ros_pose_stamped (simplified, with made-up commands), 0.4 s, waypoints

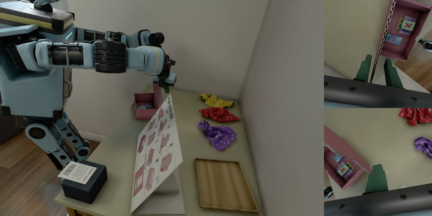R 586 -143 221, 33 34 -88, 79 -62 6, 0. L 574 75 238, 4 -1 -100, -100 4 -4, 28. Base. Camera 305 -1015 652, 25 82 -51, 97 -25 7
right_pose: {position: {x: 0.5862, y: -0.1426, z: 0.2212}, orientation: {x: -0.869, y: -0.430, z: -0.231, w: 0.083}}
right_gripper: {position: 0.0000}
left_pose: {position: {x: 0.5742, y: 0.0752, z: 0.2384}, orientation: {x: -0.692, y: 0.721, z: -0.020, w: 0.010}}
left_gripper: {position: 0.0284}
base: {forward: 0.0000, left: 0.0000, turn_left: 0.000}

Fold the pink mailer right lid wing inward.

right_pose: {position: {x: 0.5863, y: -0.1418, z: 0.2216}, orientation: {x: -0.867, y: -0.434, z: -0.233, w: 0.080}}
right_gripper: {position: 0.0004}
left_pose: {position: {x: 0.5710, y: 0.0511, z: 0.2386}, orientation: {x: -0.692, y: 0.722, z: -0.006, w: -0.005}}
left_gripper: {position: 0.0000}
base: {forward: -0.0001, left: 0.0001, turn_left: 0.000}
